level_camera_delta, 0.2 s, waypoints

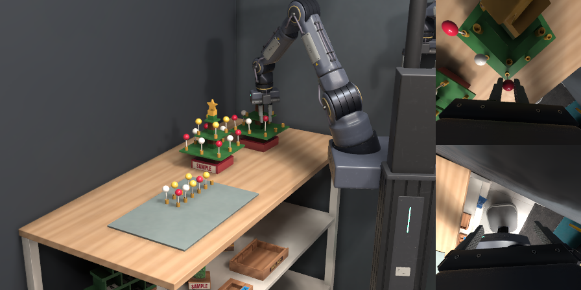R 770 602 2404, 0 100 0, 100 0 -8, 110. L 191 812 2456, 6 100 3, 99 -6 12, 23. Base. Camera 962, 0 35 94, 100 0 0

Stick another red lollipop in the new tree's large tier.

R500500500500500500500 L502509499500500501499 B500500500
